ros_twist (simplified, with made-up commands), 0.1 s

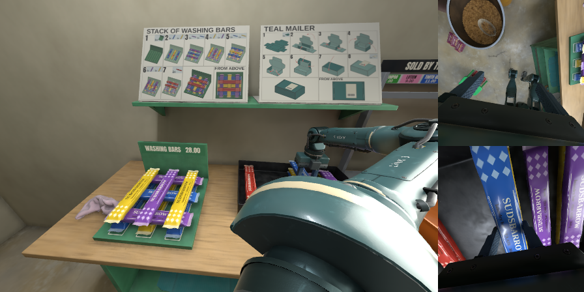R 66 -722 91, 0 -2 -100, -89 -46 1, 47. L 423 228 361, 0 0 -100, 0 -100 0, 110. Base. Head -55 26. Camera 82 -76 507, 52 -74 -44, -82 -57 0

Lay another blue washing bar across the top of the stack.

right_twist: {linear: {x: 0.144, y: 0.152, z: 0.079}, angular: {x: -0.01, y: 0.00, z: 0.26}}
right_gripper: {position: 0.037}
left_twist: {linear: {x: 0.000, y: 0.000, z: 0.000}, angular: {x: 0.00, y: 0.00, z: 0.00}}
left_gripper: {position: 0.110}
cmd_vel: {linear: {x: 0.000, y: 0.000}, angular: {z: 0.00}}
head: {pan: 0.00, tilt: 0.00}
